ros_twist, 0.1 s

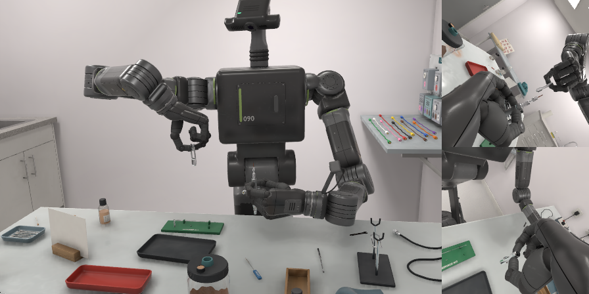R 412 -185 251, -2 8 -100, -45 89 8, 1, tips 18 34 107, 19 55 109, 7 44 66, -10 42 59, -22 41 53. L 433 -49 172, -67 -72 18, -73 68 0, 0, tips 18 -35 106, 19 -55 108, 7 -45 63, -10 -43 56, -22 -42 51. Base. Camera 1378 -68 502, -97 -5 -24, -4 100 -4

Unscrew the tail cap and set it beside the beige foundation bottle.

right_twist: {linear: {x: -0.037, y: -0.229, z: -0.077}, angular: {x: 0.07, y: 0.01, z: -0.59}}
right_gripper: {position: 0.000}
right_thumb: {thumb_x: 0.000, thumb_y: 0.000, thumb_z: 0.000}
right_index: {index_x: 0.000, index_y: 0.000, index_z: 0.000}
right_middle: {middle_x: 0.000, middle_y: 0.000, middle_z: 0.000}
right_ring: {ring_x: 0.000, ring_y: 0.000, ring_z: 0.000}
right_little: {little_x: 0.000, little_y: 0.000, little_z: 0.000}
left_twist: {linear: {x: 0.000, y: 0.000, z: 0.000}, angular: {x: 0.00, y: 0.00, z: 0.00}}
left_gripper: {position: 0.000}
left_thumb: {thumb_x: 0.000, thumb_y: 0.000, thumb_z: 0.000}
left_index: {index_x: 0.000, index_y: 0.000, index_z: 0.000}
left_middle: {middle_x: 0.000, middle_y: 0.000, middle_z: 0.000}
left_ring: {ring_x: 0.000, ring_y: 0.000, ring_z: 0.000}
left_little: {little_x: 0.000, little_y: 0.000, little_z: 0.000}
cmd_vel: {linear: {x: 0.000, y: 0.000}, angular: {z: 0.00}}
